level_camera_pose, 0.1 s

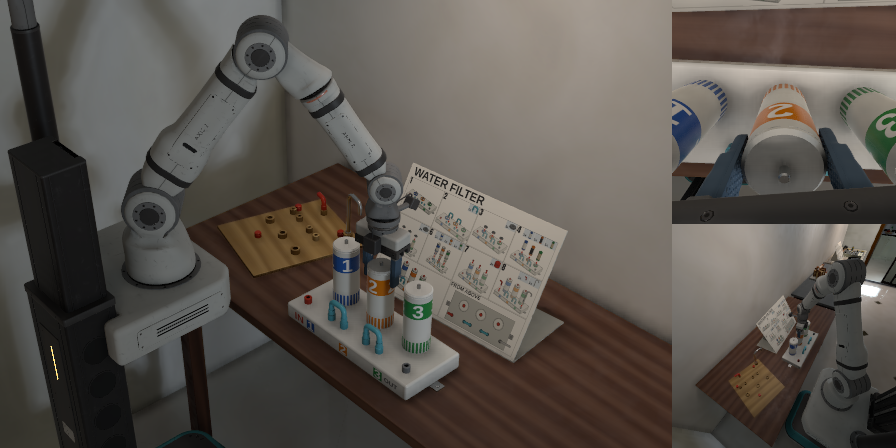R 91 1213 1703, -1 100 -1, 75 0 -66, 59. Base. Camera 1375, 0 54 84, 100 0 0
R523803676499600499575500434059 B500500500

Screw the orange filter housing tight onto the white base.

R523803676499600499571500430051
